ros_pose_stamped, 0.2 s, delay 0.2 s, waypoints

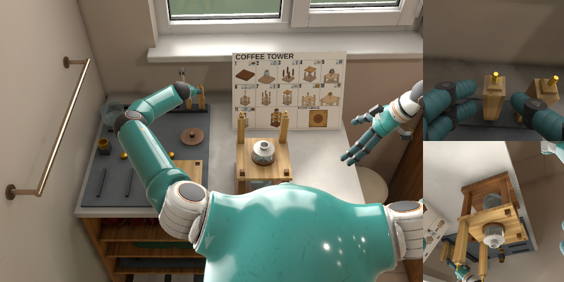R 328 -171 1133, 14 53 -84, -97 24 0, 126, tips 0 -75 146, 12 74 147, -12 74 147. L 734 365 924, 76 7 -64, 10 -100 1, 32, tips 0 25 146, 12 -24 147, -12 -24 146. Base. Camera -471 95 1971, 67 10 -74, 11 -99 -4
right_pose: {position: {x: 0.3281, y: -0.1713, z: 1.1333}, orientation: {x: -0.590, y: 0.755, z: 0.174, w: 0.225}}
right_gripper: {position: 0.1261}
right_thumb: {thumb_x: 0.0000, thumb_y: -0.0749, thumb_z: 0.1456}
right_index: {index_x: 0.0115, index_y: 0.0737, index_z: 0.1467}
right_middle: {middle_x: -0.0115, middle_y: 0.0737, middle_z: 0.1467}
left_pose: {position: {x: 0.7337, y: 0.3655, z: 0.9243}, orientation: {x: -0.905, y: -0.046, z: -0.423, w: 0.015}}
left_gripper: {position: 0.0320}
left_thumb: {thumb_x: 0.0000, thumb_y: 0.0252, thumb_z: 0.1458}
left_index: {index_x: 0.0115, index_y: -0.0242, index_z: 0.1467}
left_middle: {middle_x: -0.0115, middle_y: -0.0237, middle_z: 0.1465}
base: {forward: 0.0000, left: 0.0000, turn_left: 0.000}

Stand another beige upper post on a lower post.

right_pose: {position: {x: 0.3277, y: -0.1708, z: 1.1337}, orientation: {x: -0.591, y: 0.755, z: 0.173, w: 0.227}}
left_pose: {position: {x: 0.7446, y: 0.3660, z: 0.9153}, orientation: {x: -0.904, y: -0.046, z: -0.424, w: 0.015}}
left_gripper: {position: 0.0323}
left_thumb: {thumb_x: 0.0000, thumb_y: 0.0263, thumb_z: 0.1459}
left_index: {index_x: 0.0115, index_y: -0.0241, index_z: 0.1467}
left_middle: {middle_x: -0.0115, middle_y: -0.0236, middle_z: 0.1465}
base: {forward: -0.0001, left: -0.0004, turn_left: 0.000}
